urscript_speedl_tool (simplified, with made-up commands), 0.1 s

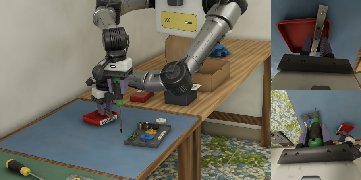R -81 473 1456, 2 100 4, -93 0 38, 33. L -163 668 1771, -7 99 11, 85 0 53, 27. Base. Camera 707, -2 31 95, 100 5 0

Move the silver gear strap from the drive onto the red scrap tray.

right: speedl(in_tool([0.000, 0.000, 0.000, 0.00, 0.00, 0.00]), a=5)
right: rq_move(255)
left: speedl(in_tool([0.001, 0.001, -0.013, 0.00, 0.00, 0.00]), a=5)
left: rq_move(181)
set_base([0.000, 0.000, 0.00])
